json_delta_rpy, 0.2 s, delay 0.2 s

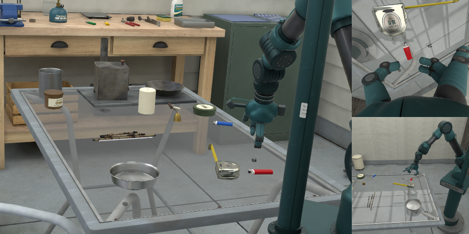R 435 379 121, 25 10 -96, 91 31 27, 40, tips 0 -32 129, 35 100 132, 12 26 131, -12 26 131, -35 100 132. Camera -1286 6 703, 90 34 -29, 37 -92 8

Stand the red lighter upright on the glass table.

{"arm": {"position": {"x": 6.3, "y": -3.7, "z": -17.3}, "rotation": {"roll": -4.7, "pitch": 3.2, "yaw": 2.6}, "grip": 0.30, "index": {"index_x": 0.0, "index_y": 0.6, "index_z": -1.0}, "little": {"little_x": 0.0, "little_y": 0.6, "little_z": -1.0}}}
